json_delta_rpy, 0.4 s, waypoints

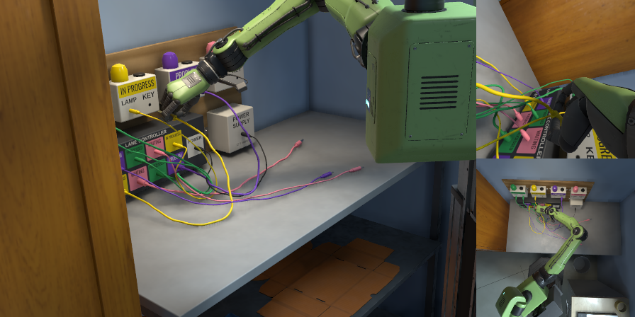R 552 -443 1031, 54 -27 -80, 59 79 14, 3, tips 18 34 105, 21 58 108, 6 45 62, -10 43 56. Base. Camera 303 958 1455, 5 -93 -36, -100 -4 -6

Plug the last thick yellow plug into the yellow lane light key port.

{"arm": {"position": {"x": 15.6, "y": -35.2, "z": 8.3}, "rotation": {"roll": -2.7, "pitch": 10.4, "yaw": -1.4}, "grip": 0.00, "thumb": {"thumb_x": 0.0, "thumb_y": 4.0, "thumb_z": -2.0}, "index": {"index_x": -2.0, "index_y": -7.0, "index_z": -4.0}, "middle": {"middle_x": 0.0, "middle_y": -0.8, "middle_z": 0.6}, "ring": {"ring_x": 0.0, "ring_y": 0.0, "ring_z": -0.1}}}
